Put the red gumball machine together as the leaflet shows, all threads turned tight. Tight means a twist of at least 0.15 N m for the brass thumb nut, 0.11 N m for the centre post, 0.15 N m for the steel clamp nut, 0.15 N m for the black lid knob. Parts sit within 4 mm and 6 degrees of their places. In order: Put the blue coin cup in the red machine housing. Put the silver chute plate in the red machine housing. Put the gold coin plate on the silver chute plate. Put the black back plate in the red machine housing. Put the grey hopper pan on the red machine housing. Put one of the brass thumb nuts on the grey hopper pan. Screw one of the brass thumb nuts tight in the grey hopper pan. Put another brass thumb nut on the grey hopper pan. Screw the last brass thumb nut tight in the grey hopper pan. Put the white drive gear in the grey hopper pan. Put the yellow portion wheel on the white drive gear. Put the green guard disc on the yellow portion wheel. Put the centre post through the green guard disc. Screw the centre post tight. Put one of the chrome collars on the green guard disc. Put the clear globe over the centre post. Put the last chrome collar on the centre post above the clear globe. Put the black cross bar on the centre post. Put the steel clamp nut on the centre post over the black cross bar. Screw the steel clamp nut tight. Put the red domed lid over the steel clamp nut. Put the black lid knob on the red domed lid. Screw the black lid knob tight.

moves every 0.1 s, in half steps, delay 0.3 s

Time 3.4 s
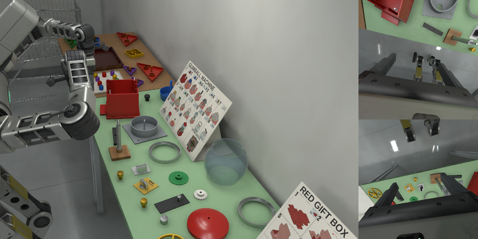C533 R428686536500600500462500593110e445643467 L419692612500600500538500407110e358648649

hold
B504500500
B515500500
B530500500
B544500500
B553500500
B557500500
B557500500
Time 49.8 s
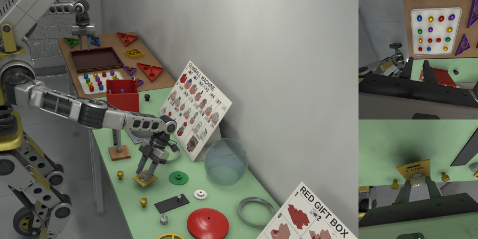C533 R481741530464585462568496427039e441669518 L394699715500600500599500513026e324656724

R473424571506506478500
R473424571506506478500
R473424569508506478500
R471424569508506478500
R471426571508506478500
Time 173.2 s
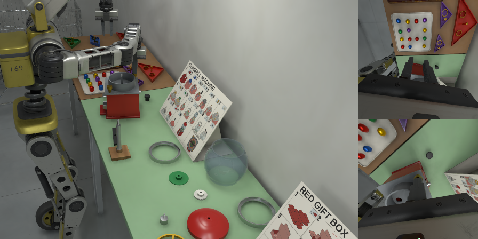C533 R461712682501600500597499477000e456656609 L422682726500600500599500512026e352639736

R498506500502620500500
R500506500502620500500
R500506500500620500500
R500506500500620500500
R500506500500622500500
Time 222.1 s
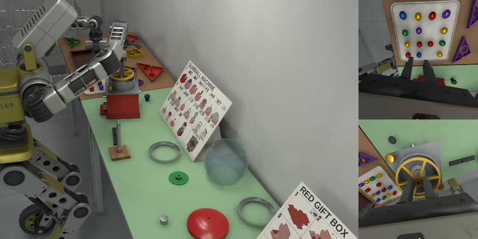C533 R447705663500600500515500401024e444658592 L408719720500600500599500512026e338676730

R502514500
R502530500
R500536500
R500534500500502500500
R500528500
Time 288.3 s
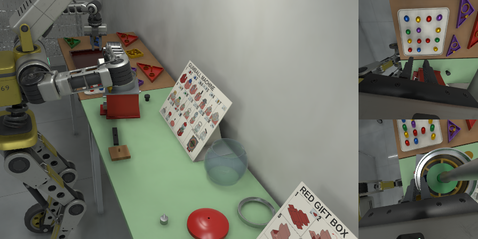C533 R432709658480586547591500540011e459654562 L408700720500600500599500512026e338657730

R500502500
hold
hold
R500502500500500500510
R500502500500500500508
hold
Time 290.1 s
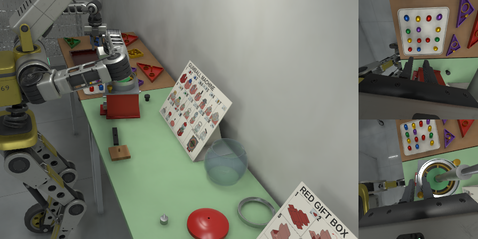C533 R433689658480586547592499540019e456643561 L409698719500600500599500513026e340655730

R551458417482502493500 L543420440
R552466412480502494500 L543418440e560442474
R554468410478502492500 L541418441e559442468
R554468410478502490500 L540420443e556444462
R554466410480500492500 L540426445e550440455
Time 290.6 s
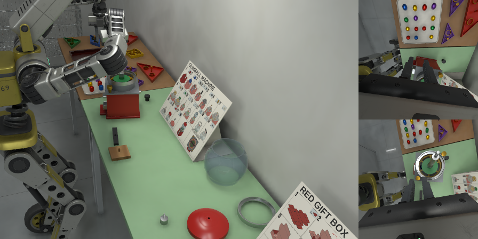C533 R443671641484592536592500540019e454636550 L420679704500600500599500512026e356642726

R554466410480500492500 L535436452e538442454
R552468410480502492500 L529446462e528448456
R550468415480502492500 L521460471e517458462
R549470419480502492500e480478473 L515472481
R541474429482502493500e473468477 L508486490
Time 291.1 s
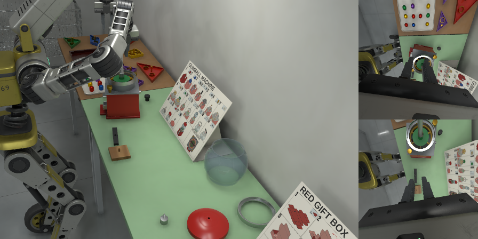C533 R457662616492598518592500539019e450633538 L430658690500600500599500512026e368626714

R533476442487500494500e472466481
R526482456489500494500e475472489
R519488470e480478492
R509494484496500499500
R503498495
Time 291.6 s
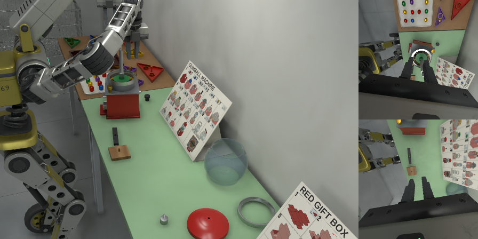C533 R469654596498600503593500538019e444626532 L433653686500600500599500512026e370623710

hold
hold
B499500500
B492500500
R500500500 B481500500
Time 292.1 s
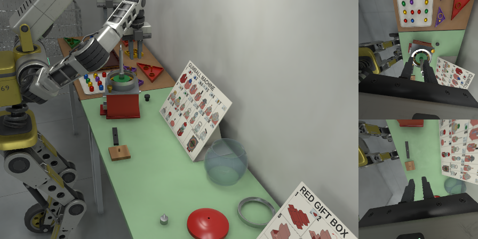C533 R470653593499600500593500538019e443624532 L433653686500600500599500512026e370623710

B476500500
B483500500
B495500496
B501500485
B502500471
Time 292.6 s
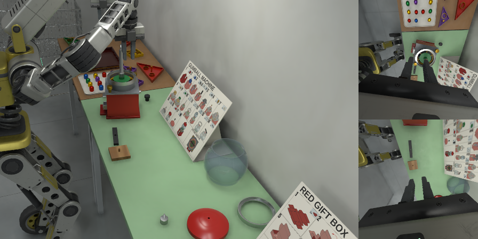C533 R462653590500600500593500538019e435624529 L424653683501600500599499512026e362623707

L499498496 B501500457
R497498496 L499498496502502500500 B500500445
R502500498500502500500 B500500437
B500500431
R498500498 L500498498 B500500428
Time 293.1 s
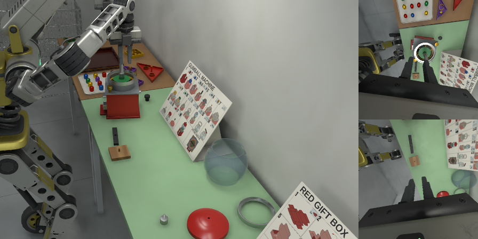C533 R461653576500600500597500525019e426624519 L436653673500600500600500499026e376623705

B499500429
B500500433
B500500440
B500500449
B500500461
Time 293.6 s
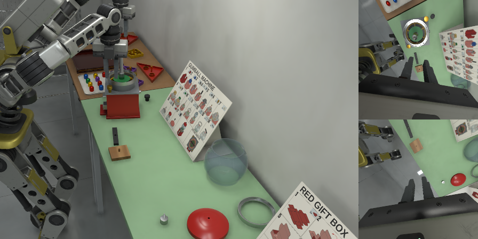C533 R451653546500600500600500498019e402624500 L453653646500600500596500473026e404623693

R500500502 L498500502 B500500475
B501500489
R503500504 L501502504 B508500498
B522500501
B538500501
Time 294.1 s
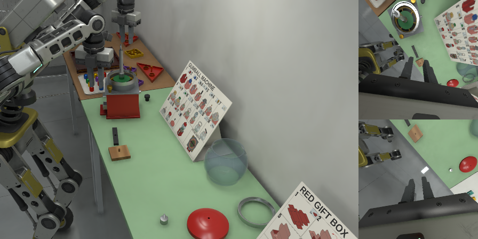C533 R444653533500600500599500485019e389624494 L458653632500600500592500460026e415623685

B548500500
L504502499 B552500500
B548500500
B538500499
B523500499
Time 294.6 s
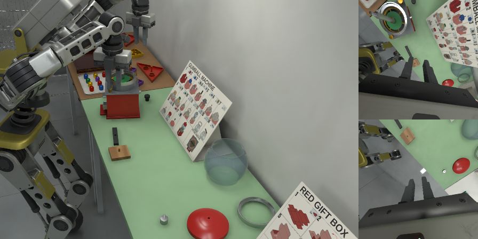C533 R465653531500600500599500485019e410624491 L478653630500600500592500461026e435623682

B508500502
B501500511
B504500525
R502500502500498500500 B510500539
L505502503500498502500 B514501552
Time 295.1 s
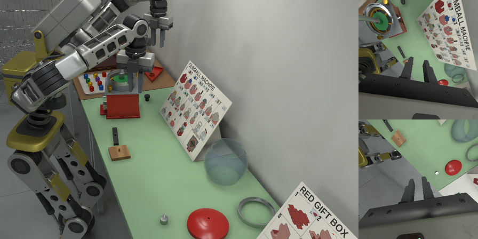C533 R476653530500600500599500487019e423624490 L489653629500600500592500462026e446623682

B516501561
R499498504 B518501568
R500500502 L500500502 B519501571
B519501571
B518501568
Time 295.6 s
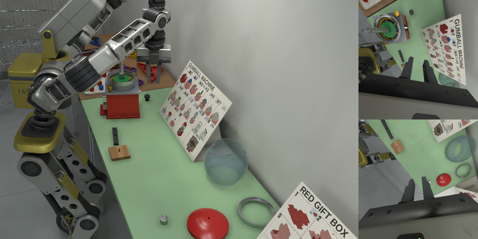C533 R494653551500600500600500508019e450624501 L486653651500600501598500482026e434623693

B517501563
B514501554
L500500498 B511501543
B507500529
B504500515
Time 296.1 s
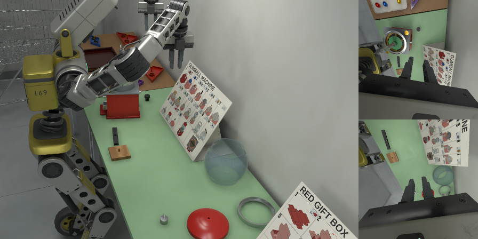C533 R511653582499600500595501532019e480624522 L479653677500600500600500507026e417623704

R499500494 L501500496
R499500496 L502500498
hold
hold
hold
